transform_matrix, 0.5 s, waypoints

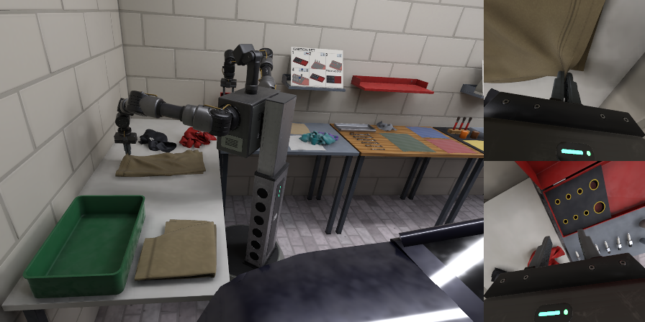R 475 -515 1083, 7 -16 -99, -91 -42 0, 50. L 667 267 867, 6 -9 -99, 83 56 0, 4. Base. Camera -552 1274 1626, 39 -80 -46, -88 -47 7
right matrix: 0.417 -0.906 0.071 0.475 -0.892 -0.424 -0.155 -0.515 0.171 0.001 -0.985 1.083; gripper: 0.050
left matrix: -0.561 0.826 0.057 0.667 0.821 0.564 -0.087 0.267 -0.104 -0.002 -0.995 0.867; gripper: 0.004
base: 0.000 0.000 0.000

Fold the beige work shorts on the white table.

right matrix: 0.417 -0.906 0.071 0.475 -0.892 -0.423 -0.155 -0.515 0.171 0.001 -0.985 1.082
left matrix: -0.573 0.817 0.066 0.677 0.813 0.576 -0.083 0.269 -0.106 0.006 -0.994 0.830
